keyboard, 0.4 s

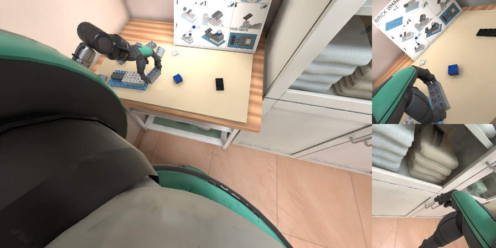R 563 350 119, 0 100 -1, 69 1 72, 96, tips 15 -12 123, 21 106 124, 4 106 125, -13 107 122, -28 104 102. L -163 378 411, 3 100 -1, -50 0 -87, 57, tips 15 -9 125, 24 -81 125, 6 -81 125, -10 -42 56, -22 -42 51. Base. Camera 466, -7 90 44, 100 8 0

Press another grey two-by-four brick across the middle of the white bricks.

L> a77 f4 w32 q13 x14
